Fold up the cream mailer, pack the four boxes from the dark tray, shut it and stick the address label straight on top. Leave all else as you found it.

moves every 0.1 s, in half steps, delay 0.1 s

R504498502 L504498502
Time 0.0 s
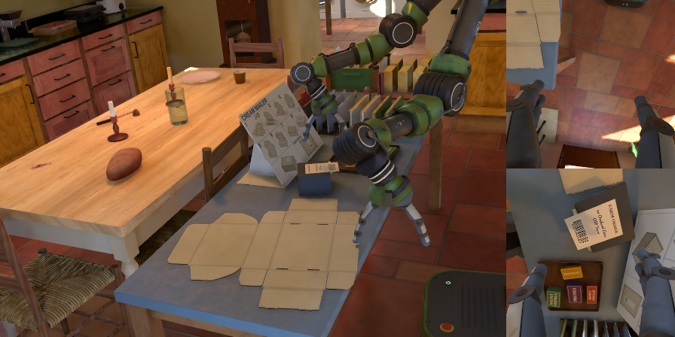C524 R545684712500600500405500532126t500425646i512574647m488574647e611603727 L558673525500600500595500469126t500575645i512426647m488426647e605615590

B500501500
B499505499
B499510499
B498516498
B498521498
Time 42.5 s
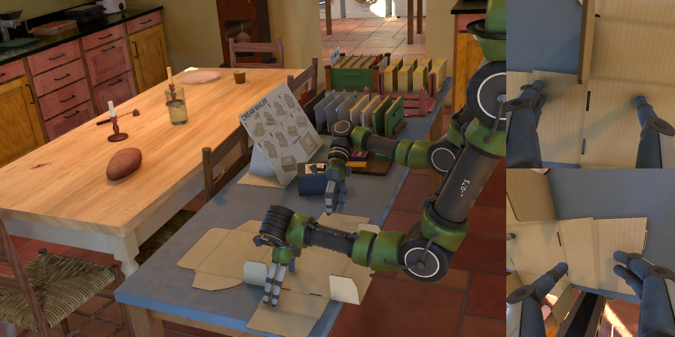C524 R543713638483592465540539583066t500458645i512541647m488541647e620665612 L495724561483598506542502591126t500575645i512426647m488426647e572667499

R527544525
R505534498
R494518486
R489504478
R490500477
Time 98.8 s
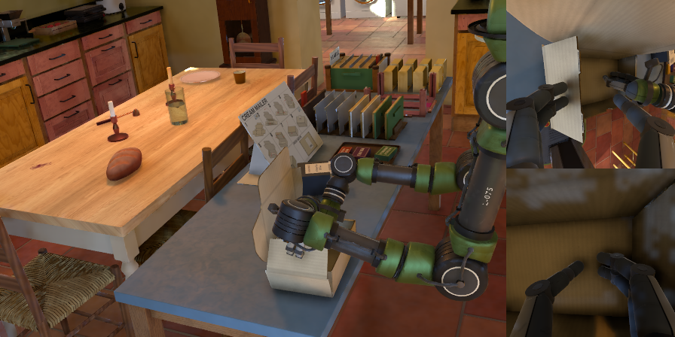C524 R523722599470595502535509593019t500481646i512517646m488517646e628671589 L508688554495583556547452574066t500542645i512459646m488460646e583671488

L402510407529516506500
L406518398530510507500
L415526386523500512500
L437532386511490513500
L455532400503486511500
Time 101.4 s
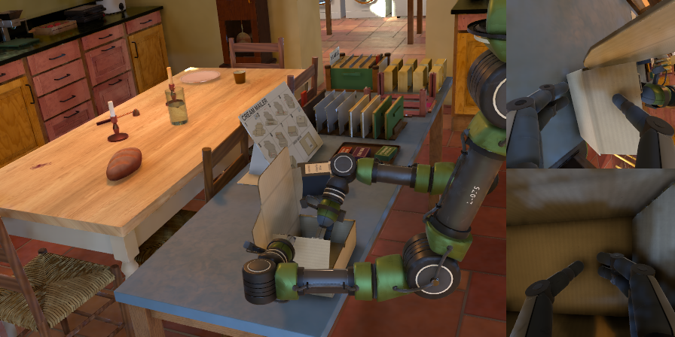C524 R523722598470595502535509593019t500481646i512517646m488517646e628671589 L497702554502565576554436554064t500541645i512460646m488461646e571668488

L526524550481490506500
L526520533470486509500
L525514522464484513500
Rm500528506 L524512515461482514500
L517508511472486510500
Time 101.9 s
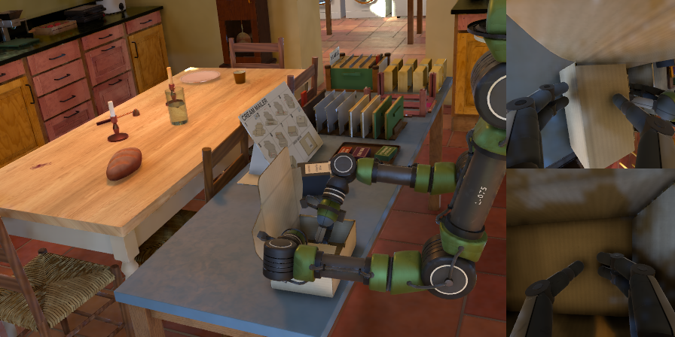C524 R523722598470595502535509593019t500481646i512517646m488517646e628671589 L502706561490579560551452571064t500541645i512460646m488461646e581671489

L509504505484492505500
hold
L499502502t500499500
hold
L499502502499500502500t500497500i500502500m500502500
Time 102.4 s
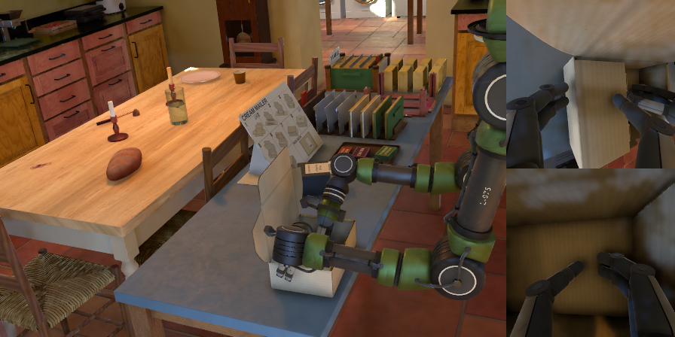C524 R523722598470595502535509593019t500481646i512517646m488517646e628671589 L503707561486583554550458576064t500541645i512460646m488461646e583671489

L500506504489496508500t500495500i500505500m500505500
L503512508477490515500
L504516509467484521500t500495500i500505500m500505500
L505518507463480524500t500495500i500505500m500505500
L503518506465480525500t500495500i500505500m500505500
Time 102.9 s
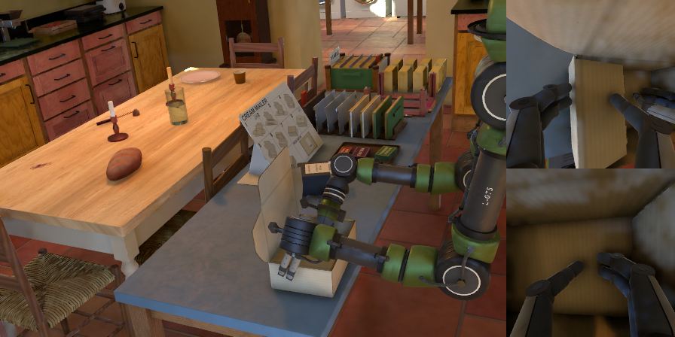C524 R523722599470595502535509593019t500481646i512517646m488517646e628671589 L504709562474588538547477585054t500537645i512466646m488467646e588672489

L501520503468482526500t500495500i500505500m500505500
L500524500474484525500t500495500i500505500m500505500
L499526497480486521500t500500501i500505500m500505500
L497530496486490518500t500501500i500505500m500505500
L498530495494494515500i500505500m500505500
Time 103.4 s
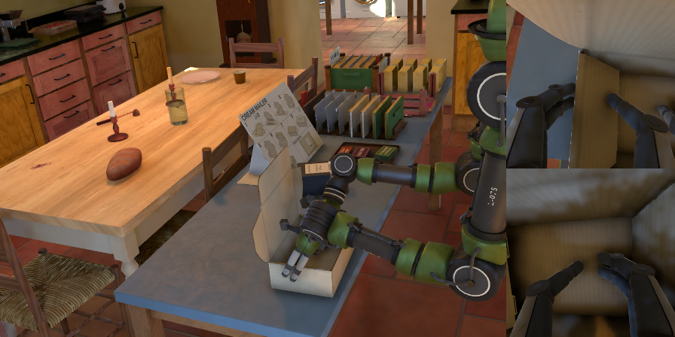C524 R523722599470595502535509593019t500481646i512517646m488517646e628671589 L504714561455587518538501592043t500534646i512473646m488473646e593673488

L497532494501498512500i500505500m500505500
L496530491506502505500i500505500m500505500
L496528491510504503500i500505500m500505500
L496524491513508500500i500505500m500505500
L493522492510506503500i500505500m500505500
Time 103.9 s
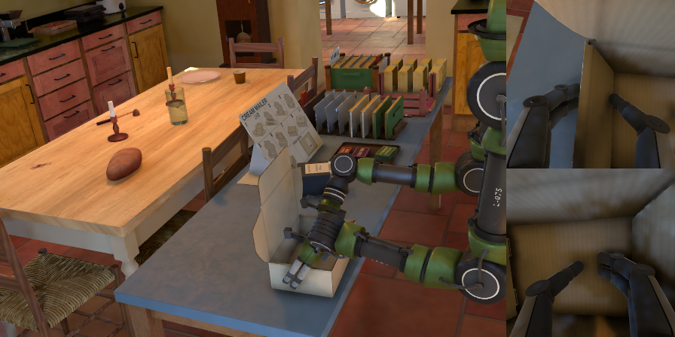C524 R523722599470595502535509593019t500481646i512517646m488517646e628671589 L503719559450584522539499592038t500535645i512480646m488480646e596673485

L491520495505502507500i500505500m500505500
L492516498500498509500i500505500m500505500
L495512497497496510500i500505500m500505500
L496508498495494509500i500505500m500505500
L496506498495494509500i500505500m500505500
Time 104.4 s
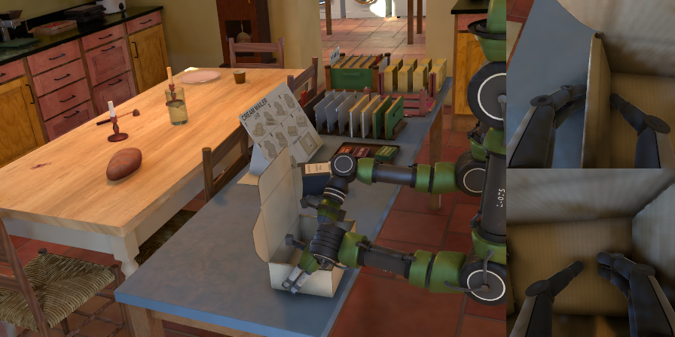C524 R523722599470595502535509593019t500481646i512517646m488517646e628671589 L502721558445581523539500592031t500536645i512487647m488487647e598673484

L498504499496494507500i500505500m500502500
L498502499496496507500t500491499i500505498m500505498
L498500499496496507500t500479495i500512494m500513494
L498496499t500469489i500519489m500520489
L498494499498498504500i500519490
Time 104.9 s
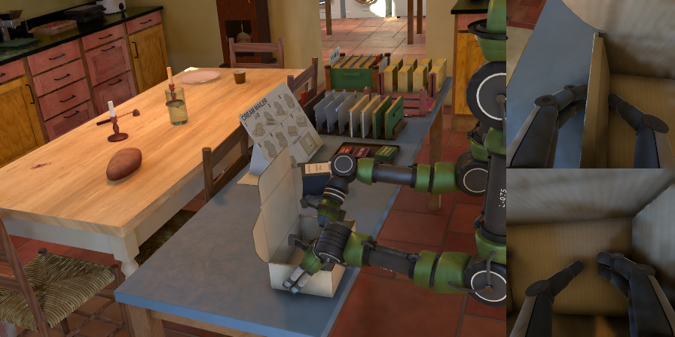C524 R523722599470595502535509593019t500481646i512517646m488517646e628671589 L501722558441578519536504593022t500530644i512492646m488492645e600673483

Lt500472490i500521490m500521490
Li500521490m500520491
Lt500483494i500521490m500521491
Lt500485495i500522489m500521490
Lt500485495i500521489
L502494505502498505500t500489496i500518491m500517491
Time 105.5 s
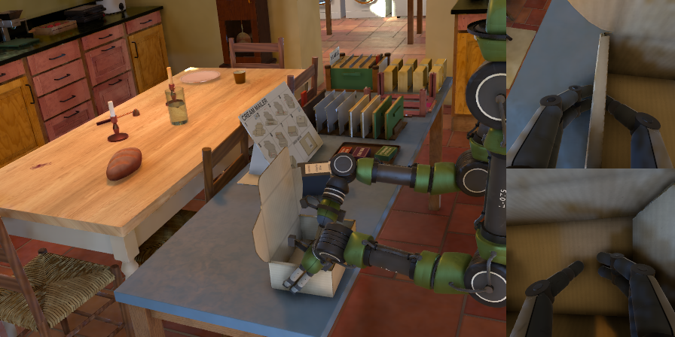C524 R523722598470595502535509593019t500481646i512517646m488518646e628671589 L501722557440578518535506594004t500518642i512498645m488498645e600673483

L501496503499496511500t500491497i500515492m500515492
L502500501501496516500t500493498i500513493m500513493
Rm500527506 L504504502506498523500t500493498m500512494
L504510502508498524500t500494498i500511494m500510495
L504518502510500525500
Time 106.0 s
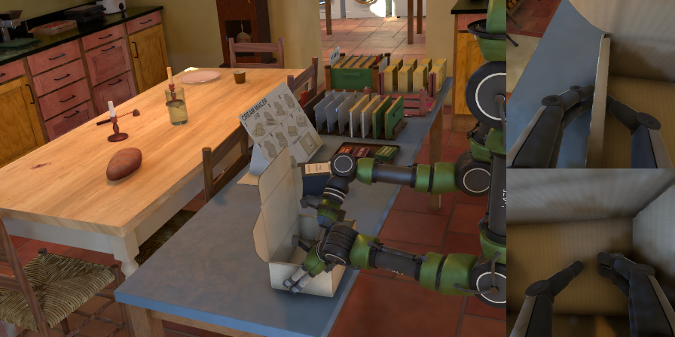C524 R523722598470595502535509593019t500481646i512517646m488518646e628671589 L501721556433572517532507595005t500520643i512499645m488499645e602673481

L504524502t500494498i500510495m500509496
L505532503t500492497i500507496m500508496
Rm500527506 L505536503506502519500t500490497i500509496m500509496
Rm500527506 L505538503
L505540503
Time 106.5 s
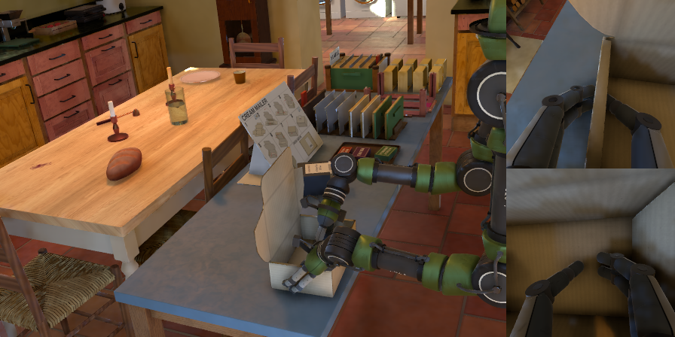C524 R523722599469595502535509593019t500481646i512517646m488517646e628671589 L500721556432571516531508595005t500521643i512500645m488500645e603673481

Lt500491498m500508497
Lt500490497
hold
hold
L508546506t500493498i500504498m500504498
L510548507t500499500i500501500m500501500
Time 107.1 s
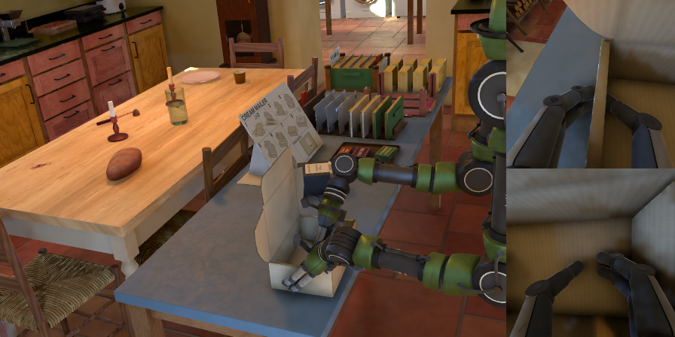C524 R523722599469595502535509593018t500481646i512517646m488516646e628671589 L500721556430570515531510594005t500523644i512501645m488501645e603673481

Rm500529506 L511552506t500501500i500499500m500499500
R502524501499500497500 L511556506t500501500i500498500m500498500
hold
R495504502500500500500 L495506502501500498500t500499500i500501500m500501500
Lt500498500i500501500m500501500
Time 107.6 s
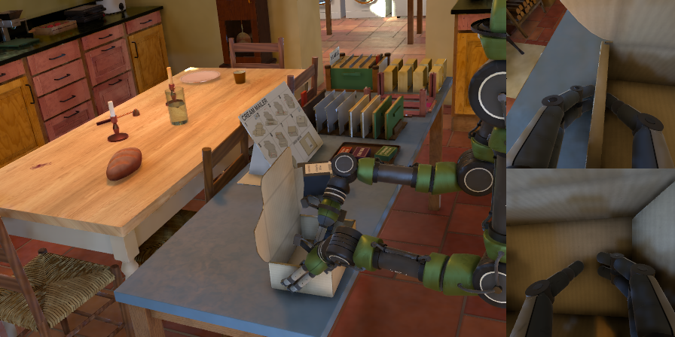C524 R523722599469595502534509593019t500481646i512517646m488517646e628671589 L500721556429569515531511594009t500525644i512499645m488499645e602673482

L491502504
hold
Rm500522503 Lt500497499
Rm500519502 Lt500496499
Rt500496500i500504500m500521501 L502500501502502505500t500500499i500496500m500496500
